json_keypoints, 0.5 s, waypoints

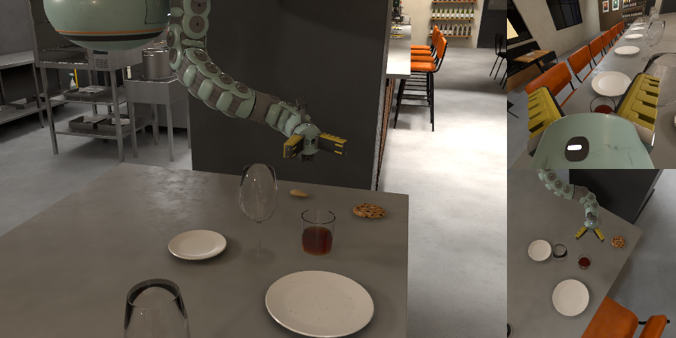R 632 -207 219, 46 -88 -7, -89 -47 0, 87. Camera 796 -1224 565, -28 89 -35, 96 30 0
{"arm": {"points": [576.5, -101.3, 227.3, 679.5, -182.3, 218.9, 584.8, -232.1, 219.3]}}

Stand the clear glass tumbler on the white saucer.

{"arm": {"points": [576.4, -101.8, 108.5, 679.4, -182.9, 100.1, 584.7, -232.7, 100.4]}}
